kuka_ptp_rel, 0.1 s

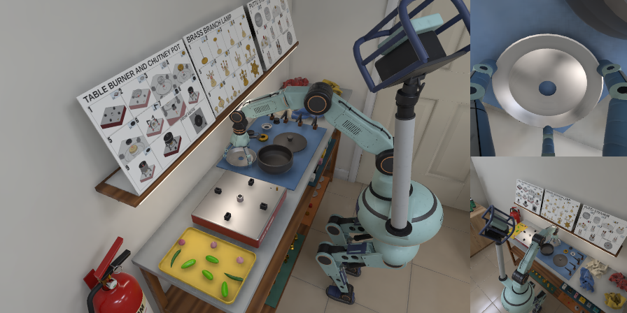R joints -8 37 65 -3 64 -81, 605 84 848, 4 -1 -100, 0 100 -1, 142, tips 0 -83 145, 69 38 147, -67 38 147. Torso joints 143. Base. Camera 28 1108 1791, 40 -67 -62, -88 -46 -7

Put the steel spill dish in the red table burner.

PTP_REL {A1 -0.30, A2 -2.09, A3 3.01, A4 -1.12, A5 -3.55, A6 0.99}
GRIP(128.3)
